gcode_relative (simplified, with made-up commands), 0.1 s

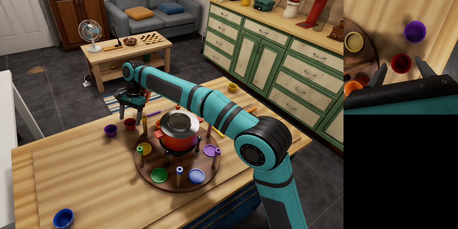R 875 245 62, -17 30 -94, 87 50 0, 76. Camera 223 486 726, 59 -43 -68, -57 -82 3

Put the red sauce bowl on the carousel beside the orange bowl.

G91 G1 X0.3 Y0.1 Z-2.2
